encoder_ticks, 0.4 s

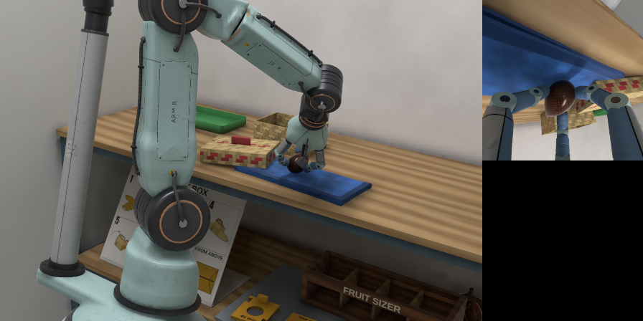R joints 32 -15 128 52 58 -147, 372 -41 53, 42 42 -81, -3 89 45, 40, tips 0 -29 146, 23 14 146, -24 14 145. Torso joints 57. Base. Camera -813 -689 536, 78 53 -34, 57 -82 4
2415,1880,3502,2640,2711,379,40,0,-29,146,23,14,146,-24,14,145,57,0,0,2048

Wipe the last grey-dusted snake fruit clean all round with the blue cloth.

2393,1806,3633,2826,2626,217,25,0,-19,143,10,6,141,-12,7,140,57,0,0,2048
